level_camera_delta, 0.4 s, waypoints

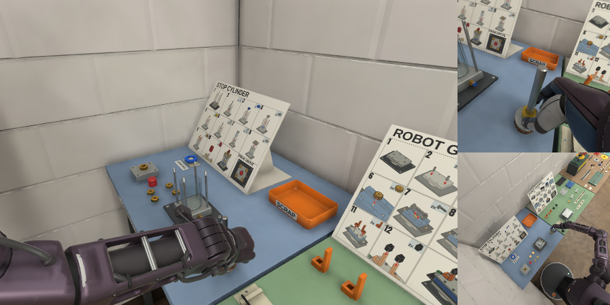R -8 435 421, -26 88 39, 84 0 55, 11, tips 13 22 105, 12 55 106, 6 37 62, -8 34 56, -18 33 50. Base. Camera 1328, 0 44 90, 100 1 0

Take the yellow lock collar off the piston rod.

R500494500500500500489t501513496i502489497m500500496r500500497l501500498 B500500500
